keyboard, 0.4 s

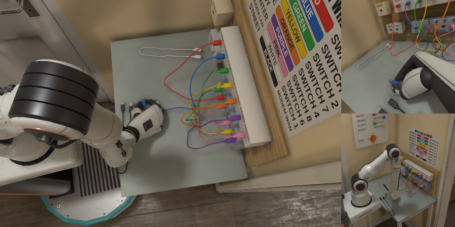R -121 901 354, -25 72 65, 95 3 32, 0, tips 22 51 176, 23 82 177, 10 64 90, -14 60 80, -31 59 73. Camera 920, -1 95 32, 100 1 0

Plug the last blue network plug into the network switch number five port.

> d1 r12 q3 l3 thumb 1 3 -1 index 1 -3 -2
